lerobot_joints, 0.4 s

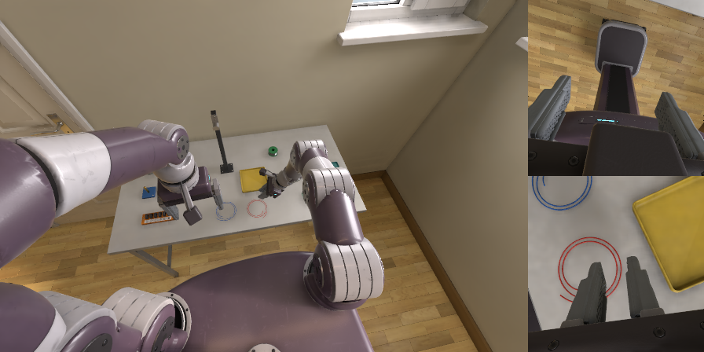R joints 9 84 18 61 75 35 30, 518 -139 872, 19 53 -83, 95 -32 1, 25. L joints -28 -7 3 130 0 53 28, 277 75 1312, 0 0 -100, 0 -100 0, 94. Torso joints 930. Camera 11 -19 1794, 54 -14 -83, -25 -97 0
{"right_j1.pos": 9.3, "right_j2.pos": 83.5, "right_j3.pos": 18.2, "right_j4.pos": 60.8, "right_j5.pos": 74.8, "right_j6.pos": 35.1, "right_j7.pos": 30.0, "right_grip.pos": 27, "left_j1.pos": -27.8, "left_j2.pos": -6.9, "left_j3.pos": 3.4, "left_j4.pos": 130.5, "left_j5.pos": 0.0, "left_j6.pos": 53.0, "left_j7.pos": 27.8, "left_grip.pos": 100, "t1.pos": 930.1}

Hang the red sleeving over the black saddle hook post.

{"right_j1.pos": 0.6, "right_j2.pos": 88.6, "right_j3.pos": 8.6, "right_j4.pos": 62.9, "right_j5.pos": 54.6, "right_j6.pos": 23.0, "right_j7.pos": 56.9, "right_grip.pos": 27, "left_j1.pos": -27.8, "left_j2.pos": -6.9, "left_j3.pos": 3.4, "left_j4.pos": 130.5, "left_j5.pos": 0.0, "left_j6.pos": 53.0, "left_j7.pos": 27.8, "left_grip.pos": 100, "t1.pos": 930.1}
